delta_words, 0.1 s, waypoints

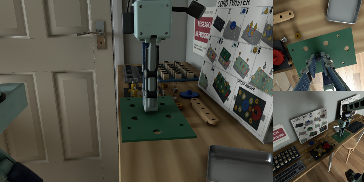R 23 162 459, -1 100 1, 8 1 -100, 17. Base. Camera 261, -1 30 95, 100 2 0

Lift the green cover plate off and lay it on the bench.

R down 52 near 10 tipright 1 close 17 B500500500
